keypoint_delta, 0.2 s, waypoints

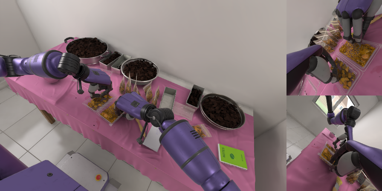R -58 743 501, -21 92 32, -76 -36 54, 6, tips 26 65 217, 41 96 220, 10 97 219, -18 73 103, -38 72 94. L -222 741 637, -16 99 5, -80 -10 -59, 0, tips 28 -67 195, 32 -97 198, 11 -77 116, -18 -72 103, -38 -71 94. Camera 779, 7 74 67, 99 -10 0

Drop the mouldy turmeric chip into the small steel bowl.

R500500500496499503504503497t501504499i499496499m500499499r500500500l501500500 L500492500500500500500500500t502497499i501503498m500500500r500500499l501500500
